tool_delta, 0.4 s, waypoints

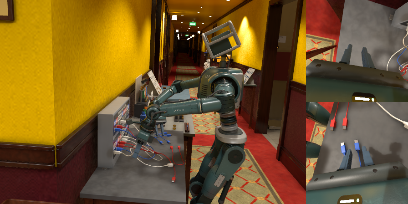R 69 586 1803, 20 82 -53, -93 -1 -36, 29. L -58 484 1196, -34 94 3, 9 0 100, 29. Base. Camera 645, 1 20 98, 100 -4 0

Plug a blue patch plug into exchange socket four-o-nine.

R492500546499499502500 L500500500 B500500500
